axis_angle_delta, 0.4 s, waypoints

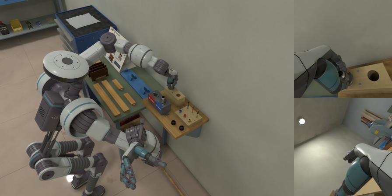R 109 -775 450, 2 -99 16, -97 2 23, 119, tips 21 -14 152, 30 130 154, 6 130 154. L 807 -194 108, -1 0 -100, -97 -24 1, 21, tips 21 -37 153, 34 -78 154, 9 -78 154. Camera -142 -1095 1217, 45 57 -69, 78 -63 -1

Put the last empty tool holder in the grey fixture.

right position: 0.0 0.0 0.0; thumb: 0.0 0.0 0.0; index: 0.0 0.0 0.0; middle: 0.0 0.0 0.0
left position: 0.1 0.0 3.3; gripper: 0.6; thumb: 0.2 -2.4 -0.7; index: -0.2 1.3 -0.4; middle: 0.0 1.0 -0.4
